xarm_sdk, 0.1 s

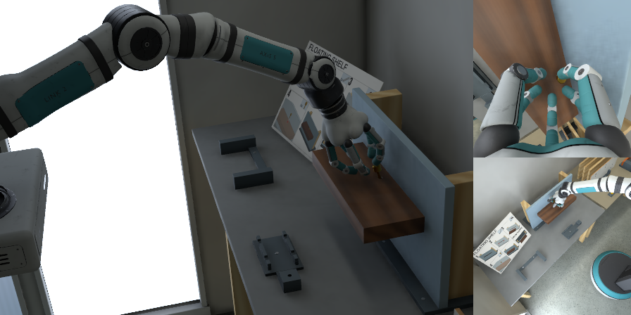R 838 232 229, 42 0 -91, 29 -95 13, 40, tips 0 -29 147, 27 -9 147, 15 22 145, -16 23 147, -26 -9 146. Base. Camera 364 -1113 1002, 12 88 -46, 98 -18 -9
arm.set_servo_cartesian([837.6, 232.5, 229.5, 171.8, -23.6, 20.0])
arm.set_gripper_position(214)
arm.move_thumb(0.0, -29.0, 146.9)
arm.move_index(27.0, -8.8, 146.5)
arm.move_middle(15.4, 22.1, 144.8)
arm.move_ring(-16.2, 22.5, 146.6)
arm.move_little(-26.4, -8.5, 146.2)
base.move(0.0, 0.0, 0.0)

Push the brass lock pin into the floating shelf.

arm.set_servo_cartesian([808.4, 228.5, 257.9, 171.0, -26.5, 20.3])
arm.set_gripper_position(265)
arm.move_thumb(0.0, -32.1, 146.8)
arm.move_index(30.9, -10.1, 146.6)
arm.move_middle(19.0, 26.8, 145.4)
arm.move_ring(-18.6, 25.8, 146.7)
arm.move_little(-31.6, -10.1, 146.1)
base.move(-0.1, 0.1, 0.0)
